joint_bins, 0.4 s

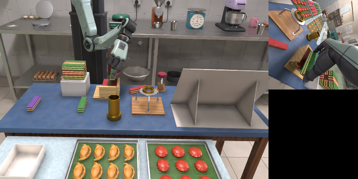R joints -57 12 112 -46 -107 21, 442 295 128, 7 -42 -91, 99 13 1, 76, tips 20 -11 148, 20 115 151, 8 54 76, -13 51 68. Torso joints 659. Base. Camera 1510 513 602, -88 -8 -47, -11 99 3

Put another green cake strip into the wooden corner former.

127 128 127 127 127 130 133 128 128 128 127 128 128 128 128 128 128 128 128 128 128 128 128
